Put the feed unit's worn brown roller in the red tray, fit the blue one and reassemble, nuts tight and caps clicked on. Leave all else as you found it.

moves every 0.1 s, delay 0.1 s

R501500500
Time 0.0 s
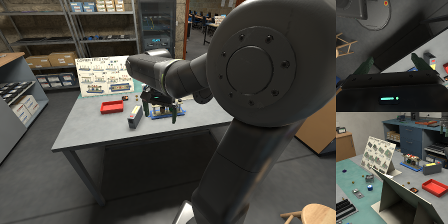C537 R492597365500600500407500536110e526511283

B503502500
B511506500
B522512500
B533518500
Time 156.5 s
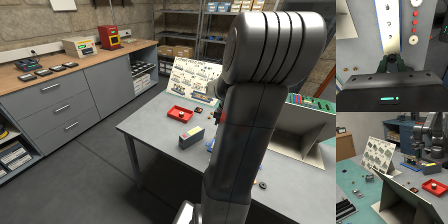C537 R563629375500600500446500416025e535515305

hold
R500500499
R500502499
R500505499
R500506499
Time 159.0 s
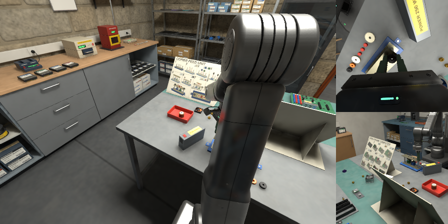C537 R563632375500600500488500599025e536516308

R501501498500555500500
R501501498500555500500
R501501498500554500500
R501501498500554500500
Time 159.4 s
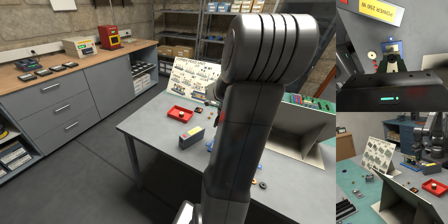C537 R563632375500600500564500577025e536516308

R501501498500552500500
R501501498500543500500
R501501498500531500510
R501501498500517500506
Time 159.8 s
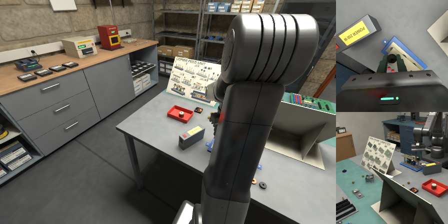C537 R563632375500600500598500518025e536516308

hold
hold
R500500499500498500500
R500500499500488500500
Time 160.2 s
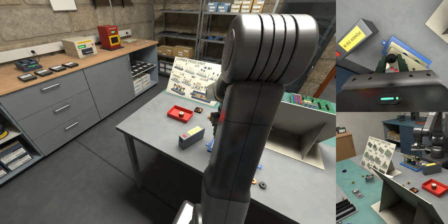C537 R563633375500600500600500509031e536516308

R500499499500475500500
R499499499500460500500
R499499499500448500500
R500499499500442500500
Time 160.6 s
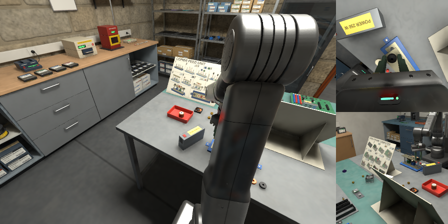C537 R563633375500600500585500553031e536516308

R500499500500441500500
R500499500500442500500
R500500499500442500500
R500500499500442500500
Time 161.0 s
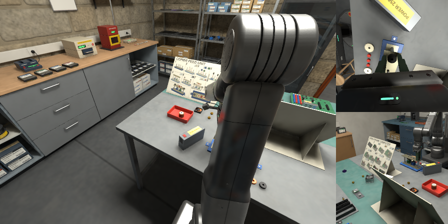C537 R563633375500600500513500599031e536516308

R500499499500442501500
R500499499500442501500
R500499499500442500500
R500499500500442500500
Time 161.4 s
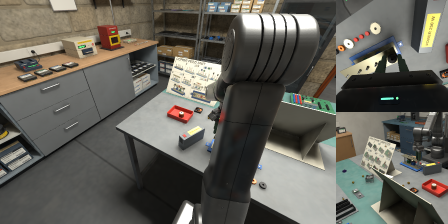C537 R563633375500600500431500573031e536516308

R500499500500441500500
R500500499500441500500
R500500499500442500500
R500500499500442500500
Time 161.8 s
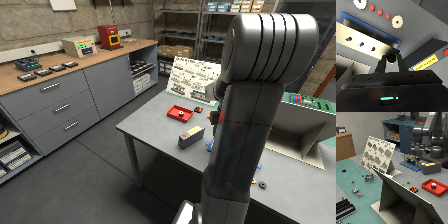C537 R563632375500600500400500492031e536516308

R500499499500442500500
R500499499500442500500
R500499499501442500500
R500500499501442500500
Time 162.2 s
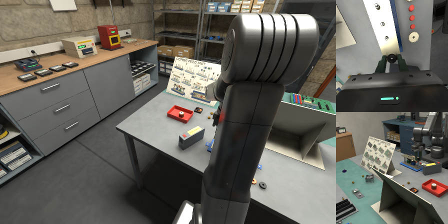C537 R563632375500600500443500418031e536516308

R500500499500442500500
R500500500500442500500
R500499500500441500500
R500499499500441500500
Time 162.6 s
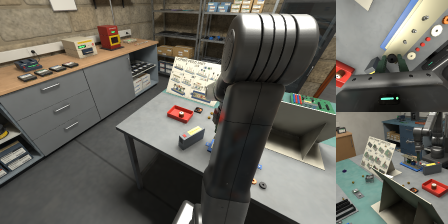C537 R563633375500600500527500404031e536516308

R500500499500444500500
R500500499500454500500
R500499499500467500469
R500499499500481500500
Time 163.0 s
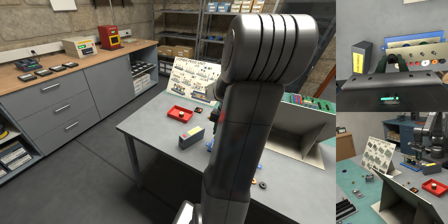C537 R563633375500600499586500449031e536516308

R500500499501491500500
R500500499
hold
R500500499500500500500
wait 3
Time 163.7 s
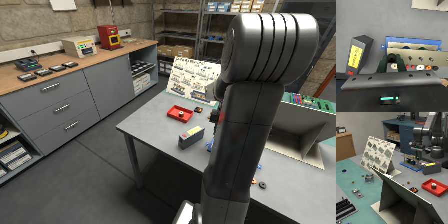C537 R563632375500600500592500461024e536516308

R500500499500512500500
R500500499500527500500
R500500499500542500500
R500500499500552500500
